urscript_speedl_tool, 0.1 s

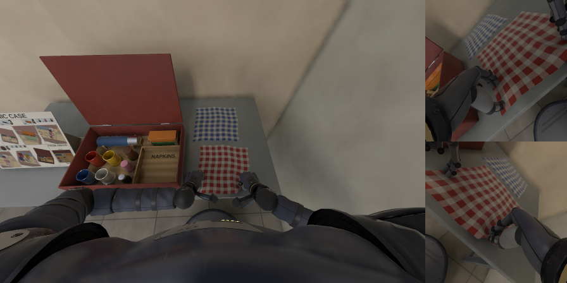R 146 711 190, 0 100 1, -24 -1 97, 0, tips 14 36 125, 24 48 125, 7 49 126, -10 43 56, -22 42 51. L -64 712 194, 1 100 -1, -17 -1 -99, 42, tips 14 -19 124, 23 -76 125, 6 -75 125, -10 -40 66, -21 -39 60. Base. Head -3 58. Camera 727, 0 85 53, 100 0 0

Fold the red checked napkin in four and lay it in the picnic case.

speedl(in_tool([0.000, 0.000, 0.000, 0.00, 0.00, 0.00]), a=5) # right
rq_move(255) # right
set_thumb([0.000, 0.000, 0.000]) # right
set_index([0.000, 0.000, 0.000]) # right
set_middle([0.000, 0.000, 0.000]) # right
set_ring([0.000, 0.000, 0.000]) # right
set_little([0.000, 0.000, 0.000]) # right
speedl(in_tool([0.000, -0.008, -0.010, 0.00, 0.00, 0.00]), a=5) # left
rq_move(143) # left
set_thumb([0.000, 0.000, 0.000]) # left
set_index([0.000, 0.000, 0.000]) # left
set_middle([0.000, 0.000, 0.000]) # left
set_ring([0.000, 0.000, 0.000]) # left
set_little([0.000, 0.000, 0.000]) # left
set_base([0.000, 0.000, 0.00])
set_head([0.00, 0.00])
